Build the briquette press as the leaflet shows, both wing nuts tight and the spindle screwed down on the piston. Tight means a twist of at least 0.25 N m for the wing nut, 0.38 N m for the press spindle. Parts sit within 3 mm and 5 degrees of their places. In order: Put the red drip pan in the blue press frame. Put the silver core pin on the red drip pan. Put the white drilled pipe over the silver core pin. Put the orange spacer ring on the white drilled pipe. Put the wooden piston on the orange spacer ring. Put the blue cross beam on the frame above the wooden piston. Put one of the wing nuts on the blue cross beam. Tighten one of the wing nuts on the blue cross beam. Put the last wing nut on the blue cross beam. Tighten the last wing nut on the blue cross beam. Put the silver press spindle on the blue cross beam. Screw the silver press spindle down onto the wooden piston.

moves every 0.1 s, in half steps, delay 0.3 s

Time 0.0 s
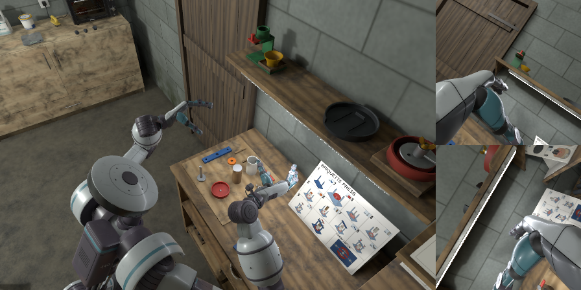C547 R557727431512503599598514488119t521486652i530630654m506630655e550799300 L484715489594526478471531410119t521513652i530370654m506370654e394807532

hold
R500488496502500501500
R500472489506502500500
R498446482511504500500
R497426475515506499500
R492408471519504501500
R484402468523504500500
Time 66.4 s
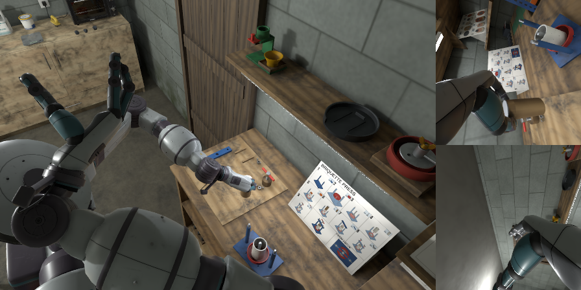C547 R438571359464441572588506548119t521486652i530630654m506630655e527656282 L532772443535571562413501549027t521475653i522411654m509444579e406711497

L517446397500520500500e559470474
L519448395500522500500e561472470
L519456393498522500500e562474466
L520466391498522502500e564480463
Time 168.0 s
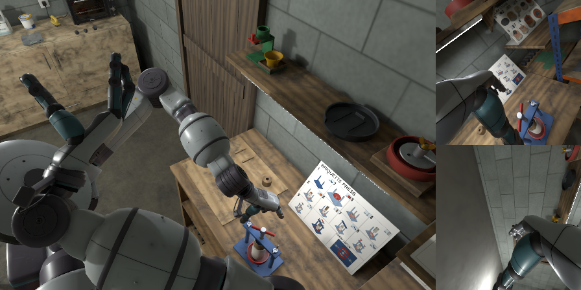C547 R438571359464441572588506548119t521486652i530630654m506630655e527656282 L541741382500600500401500487085t521514652i521370653m509446593e443659467

hold
hold
hold
hold
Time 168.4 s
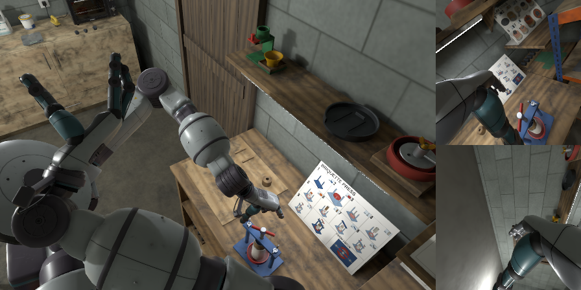C547 R438571359464441572588506548119t521486652i530630654m506630655e527656282 L541741382500600500401500487085t521514652i521370653m509446593e443659467

done
